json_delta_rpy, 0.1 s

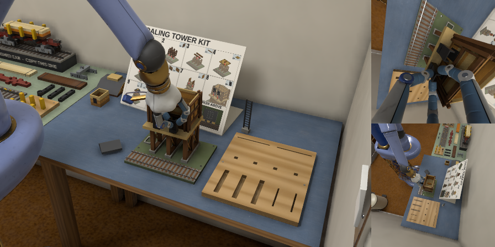R 356 -364 149, 38 -3 -93, 92 -10 38, 16, tips 0 -8 146, 18 9 146, -18 9 146. Base. Camera -429 -750 733, 76 33 -56, 41 -91 1

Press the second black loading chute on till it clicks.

{"arm": {"grip": 0.14, "thumb": {"thumb_x": 0.0, "thumb_y": -1.0, "thumb_z": 0.0}, "index": {"index_x": 1.0, "index_y": 0.7, "index_z": 0.1}, "middle": {"middle_x": -1.0, "middle_y": 0.6, "middle_z": 0.1}}}
